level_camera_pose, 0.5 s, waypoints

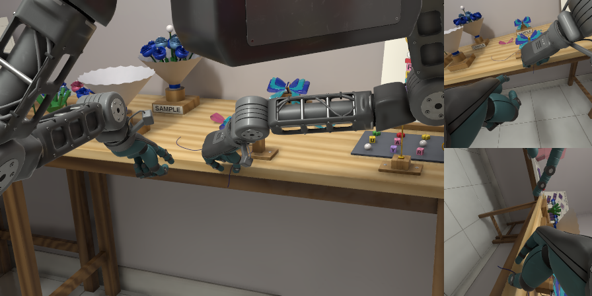R -18 547 1358, 23 78 58, -93 0 36, 11, tips 15 28 125, 15 65 125, 7 44 74, -10 40 66. L -158 516 1190, 28 95 -12, -14 -9 -99, 0, tips 30 -82 89, 28 -146 94, 5 -41 64, -10 -38 59. Base. Camera 1348, -2 34 94, 100 6 0
R496637589523578558407500536011t500500500i500500500m500500500r500500500 L461629548528595488486491401000t500500500i500500500m500500500r500500500 B500500500

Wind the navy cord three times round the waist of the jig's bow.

R497639592526575561408500539011i501500500r500500499 L461629548528595488486492401001t500499499i500499499m500501500r500500501
